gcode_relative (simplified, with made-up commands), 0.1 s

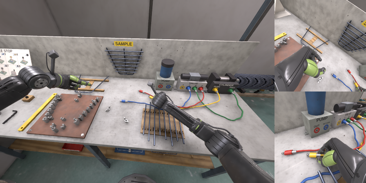R 609 -64 13, 39 38 -84, 67 -74 -3, 0, tips 16 36 124, 17 58 125, 6 44 68, -10 40 60, -21 40 54. L 513 331 200, 39 -69 -61, -66 -67 34, 14, tips 15 -26 125, 15 -67 125, 7 -43 74, -10 -40 66, -21 -39 60. Base. Camera 104 10 553, 73 7 -68, 10 -99 0

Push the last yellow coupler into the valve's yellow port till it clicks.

T1 G91 G1 X6.5 Y11.3 Z4.8
T1 M100 (middle) 0.0 0.0 -1.7
T1 M100 (ring) 0.1 1.0 -1.5
T1 M100 (little) -0.1 0.2 -0.9
T2 G91 G1 X0.4 Y0.0 Z-0.2
